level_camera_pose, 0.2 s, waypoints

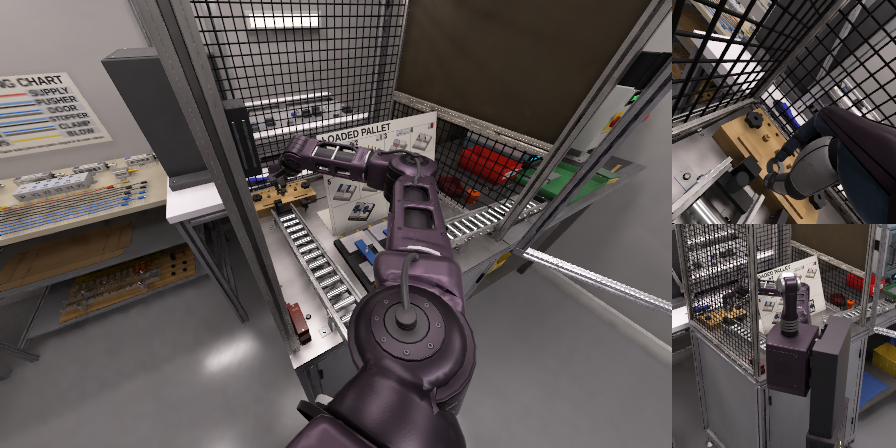R -176 400 584, -9 99 11, -66 -14 74, 8, tips 13 23 105, 13 51 106, 6 37 56, -8 34 50, -18 34 45. Base. Head -60 43. Camera 516, 0 68 73, 100 0 0
R456600396491599511434486574008t500500500i500500500m500500500r500500500l500500500 B500500500 E500500

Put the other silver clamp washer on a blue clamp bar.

R462600387489599509423486563000t500509497i501492498
